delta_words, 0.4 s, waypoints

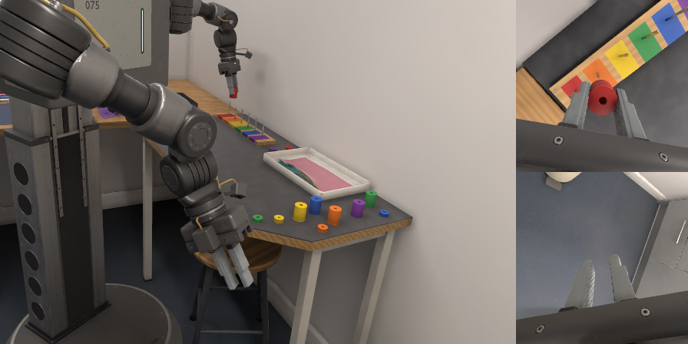R 15 473 623, 48 85 -22, 77 -53 -35, 21. L -58 427 1798, 24 97 -10, -35 -1 -94, 30. Base. Camera 563, 4 40 92, 100 -10 0

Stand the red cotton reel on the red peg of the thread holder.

R right 0 L left 18 down 4 away 51 ccw 4 close 8 B500500500
